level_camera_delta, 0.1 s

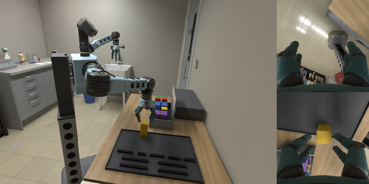R 60 456 798, 0 100 -1, -100 0 -4, 53, tips 18 -35 131, 19 34 131, -19 35 131, -19 -34 131. L -214 210 1522, 0 100 0, 43 0 -91, 112, tips 19 66 131, 19 -66 131, -19 -66 131, -19 66 131. Base. Camera 1431, 1 34 94, 100 -4 0

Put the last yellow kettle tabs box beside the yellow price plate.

R497502495501506500501t500499500i500501500m500501500r500499500 L501500500 B500500500
